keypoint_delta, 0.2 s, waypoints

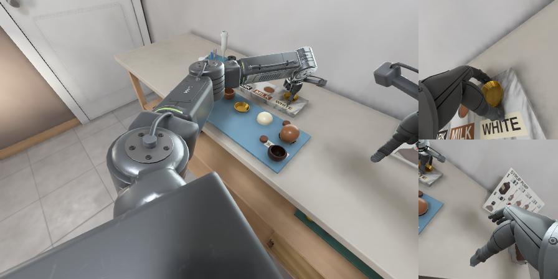R 331 238 182, 0 100 0, 88 0 47, 81, tips 13 -10 103, 18 89 104, 3 90 105, -11 90 102, -24 88 86. L 336 413 571, 1 100 0, -49 1 -87, 74, tips 13 3 105, 20 -83 105, 5 -85 105, -8 -34 54, -18 -33 48. Base. Camera 445, 0 77 64, 100 0 0

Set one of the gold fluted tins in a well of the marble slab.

R500500500 L500496500497500496501500504t500501500i500500500m500500499r500500500l500500500 B500500500
